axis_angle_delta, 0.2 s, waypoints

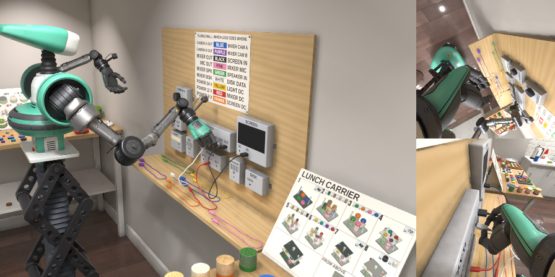R 575 -346 216, 50 -12 -86, -19 -98 2, 2, tips 19 34 107, 18 58 109, 7 45 63, -10 42 56, -22 42 51. L 405 253 408, 35 -91 -21, -10 -25 96, 20, tips 15 -29 124, 21 -64 125, 4 -65 125, -12 -65 122, -28 -67 109. Base. Camera -319 -1785 737, 49 82 -28, 86 -51 1

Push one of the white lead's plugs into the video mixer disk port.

right position: 0.5 -0.2 0.0; rotation: -0.84 0.54 0.01 0.5; gripper: 0.0; thumb: 0.2 2.5 -1.6; index: 0.5 -2.3 -1.8; ring: 0.0 0.0 0.0; little: 0.0 0.0 0.0
left position: 0.1 0.0 0.0; rotation: 0.03 1.00 -0.04 0.1; gripper: 2.0; thumb: 0.0 0.0 0.0; index: 0.0 0.0 0.0; middle: 0.0 0.0 0.0; ring: 0.0 0.0 0.0; little: 0.0 0.0 0.0
base: 0.0 0.0 0.0
